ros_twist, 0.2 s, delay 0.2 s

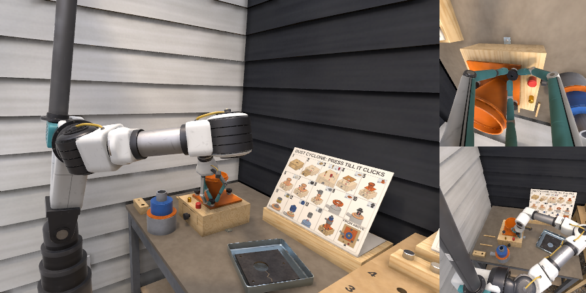R 536 -102 124, 27 15 -95, -84 52 -15, 26, tips 0 -18 198, 13 11 198, -22 4 200. Base. Camera -25 -963 579, 55 81 -22, 83 -56 4

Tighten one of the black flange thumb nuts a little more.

twist: {linear: {x: 0.002, y: 0.003, z: -0.001}, angular: {x: 0.01, y: -0.01, z: 1.79}}
gripper: {position: 0.039}
thumb: {thumb_x: 0.000, thumb_y: -0.020, thumb_z: 0.003}
index: {index_x: 0.025, index_y: 0.012, index_z: 0.010}
middle: {middle_x: 0.005, middle_y: 0.004, middle_z: -0.001}
cmd_vel: {linear: {x: 0.000, y: 0.000}, angular: {z: 0.00}}
